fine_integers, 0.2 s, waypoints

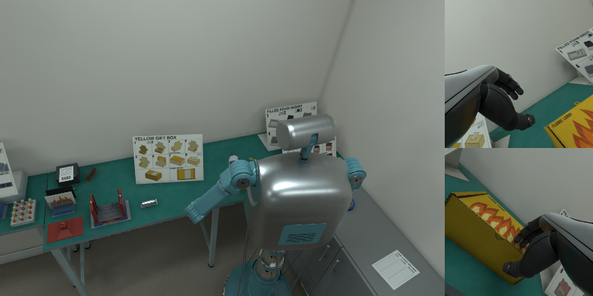R 407 -4 86, 37 8 -93, 90 21 37, 43, tips 16 18 125, 21 76 125, 4 75 125. L 431 178 207, 61 -23 -76, -79 -10 -60, 44, tips 16 -18 124, 21 -77 125, 4 -76 125. Base. Camera -797 455 1472, 73 -11 -68, -9 -99 6
40747,-446,8600,17804,22479,4326,4280,1550,1792,12470,2124,7615,12533,400,7529,12481,43147,17772,20732,-19356,18971,-9170,4386,1560,-1750,12421,2068,-7653,12523,415,-7619,12517,0,0,0

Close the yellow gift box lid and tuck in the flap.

40354,-537,10147,17846,22502,4351,4237,1558,1764,12472,2115,7577,12526,405,7334,12466,43889,19421,20857,-19415,18761,-8595,3805,1460,-2150,12421,2068,-7303,12523,415,-7219,12517,4,3,-1
